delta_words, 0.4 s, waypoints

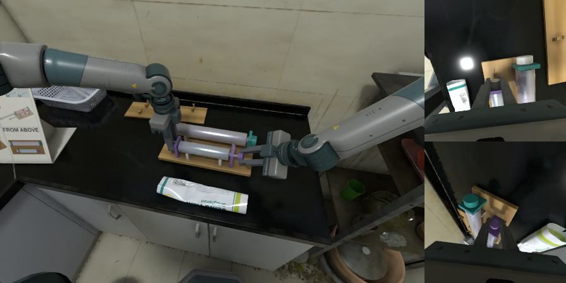R 109 530 394, -52 71 47, -20 44 -88, 27. L -143 533 456, 1 100 0, 22 0 98, 26. Base. Head 6 49. Camera 1365, 0 75 66, 100 0 0

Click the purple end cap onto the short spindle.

R left 8 down 5 away 4 tipaway 1 ccw 2 tipleft 3 close 27 L right 0 close 26 B500500500
